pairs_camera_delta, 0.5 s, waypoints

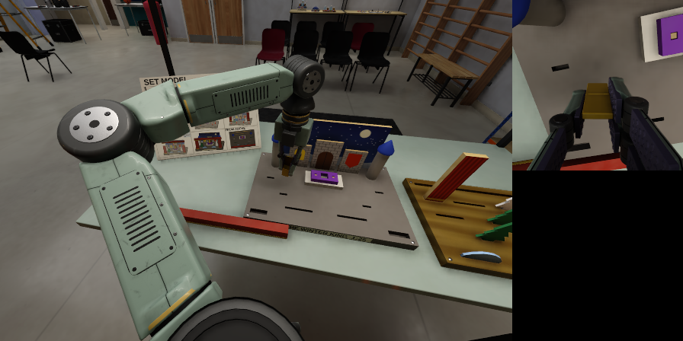R 91 -15 573, -1 73 69, 92 28 -28, 20. Base. Camera 469, 0 -73 -69

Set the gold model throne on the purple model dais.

position x=+114 y=-6 z=+15 rotation rx=+0.2 ry=-7.2 rz=-7.4 grip=-20 | base forward=+0 left=+0 turn_left=+0.0
